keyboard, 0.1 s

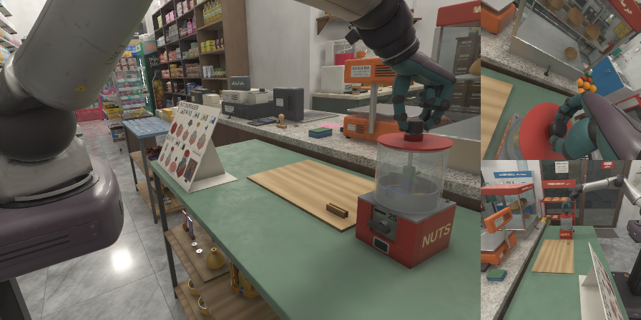R 325 124 536, -1 100 0, 99 1 14, 26, tips 15 27 124, 23 67 125, 6 68 124, -10 40 63, -21 39 57. Base. Camera 391, -2 31 95, 100 7 0

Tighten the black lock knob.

> r1 e12 x15 thumb 0 3 -1 middle 0 -1 0 ring 0 0 -1
